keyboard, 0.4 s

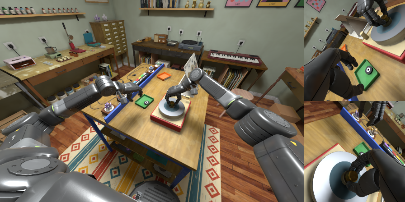R 131 449 470, 0 100 1, -96 -1 26, 21, tips 15 28 124, 24 64 126, 6 64 125, -10 43 56, -22 42 51. L -101 415 482, 6 95 31, -75 25 -61, 44, tips 15 -17 124, 23 -77 125, 6 -76 125, -10 -40 66, -21 -39 60. Base. Camera 578, 0 68 73, 100 0 0

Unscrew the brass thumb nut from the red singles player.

R> s2 e26 z7 thumb 0 -7 1 index 1 5 1 middle 0 6 1
